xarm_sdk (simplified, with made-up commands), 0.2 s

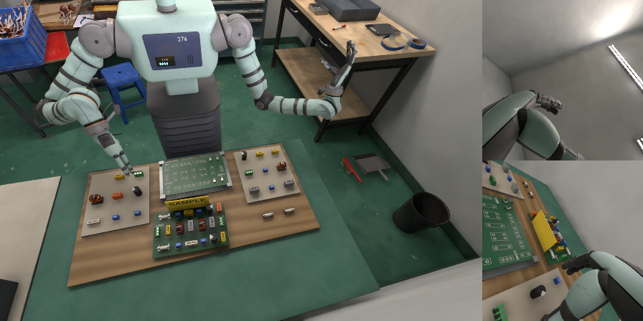R 399 -216 158, 0 -1 -100, 91 42 0, 81, tips 13 -10 103, 20 89 104, 5 90 105. L 221 558 373, -48 -49 73, -9 -80 -59, 81, tips 13 10 103, 20 -89 104, 5 -89 105. Base. Camera 897 33 757, -57 17 -80, 23 97 5
right.set_servo_cartesian([398.8, -216.3, 158.5, 180.0, 0.4, 114.8])
right.set_gripper_position(850)
right.move_thumb(12.7, -10.5, 103.3)
right.move_index(19.9, 89.0, 104.3)
right.move_middle(5.4, 89.6, 105.3)
left.set_servo_cartesian([220.8, 557.6, 372.8, -38.7, 19.9, 158.7])
left.set_gripper_position(850)
left.move_thumb(12.8, 10.5, 103.3)
left.move_index(20.0, -89.0, 104.3)
left.move_middle(5.5, -89.4, 105.3)
base.move(0.0, 0.0, 0.0)

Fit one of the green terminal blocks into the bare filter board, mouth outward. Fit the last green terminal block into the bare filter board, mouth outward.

right.set_servo_cartesian([399.9, -216.5, 157.5, 180.0, 0.3, 114.8])
right.move_thumb(12.6, -10.3, 103.3)
right.move_index(20.0, 89.0, 104.3)
left.set_servo_cartesian([371.0, 477.5, 377.5, -43.2, -17.6, 166.6])
left.move_thumb(12.7, 10.2, 103.3)
base.move(0.0, -0.1, 0.0)
